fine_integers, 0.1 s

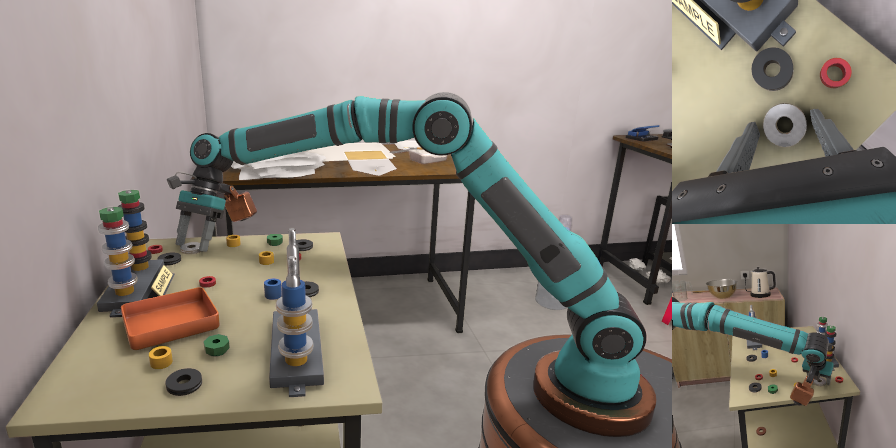R 1022 -125 16, 22 38 -90, 87 -50 0, 66. Camera 669 1002 489, 1 -94 -35, -100 0 -1
102156,-12454,1645,-24712,-14276,-5708,6575

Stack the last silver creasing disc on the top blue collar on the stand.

102158,-12439,1658,-24769,-14321,-5652,4075
